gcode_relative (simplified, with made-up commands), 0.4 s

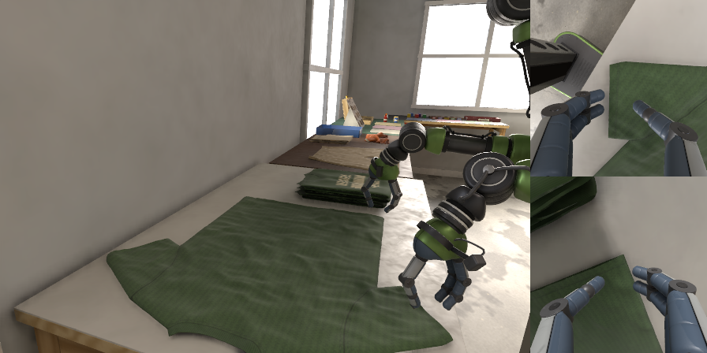R 340 -241 55, 0 0 -100, -96 29 0, 39, tips 0 -28 146, 12 27 147, -12 27 147. L 228 236 54, 0 0 -100, 86 50 0, 39, tips 0 29 145, 12 -27 147, -12 -27 147. Base. Camera 325 848 431, 34 -90 -27, -94 -35 2

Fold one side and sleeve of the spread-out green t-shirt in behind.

T1 G91 G1 X8.4 Y-1.4 Z-17.0 A0.0 B0.0 C0.0 S39.1
T2 G91 G1 X6.3 Y8.2 Z-16.0 A0.0 B0.1 C1.3 S39.6
